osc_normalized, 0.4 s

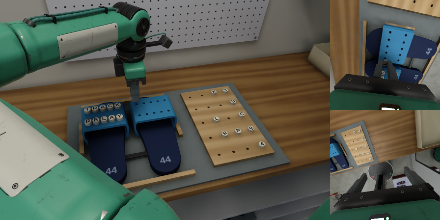R 489 -185 399, 0 0 -100, 0 -100 0, 110. L 609 293 115, 0 0 -100, -100 -9 0, 15. Camera 75 304 565, 71 -13 -69, -15 -99 3

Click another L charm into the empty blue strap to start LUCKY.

[0.000, 0.000, 0.000, 0.000, 0.000, 0.000, -1.00, 0.002, -0.009, -0.003, 0.000, 0.000, 0.000, 1.00]
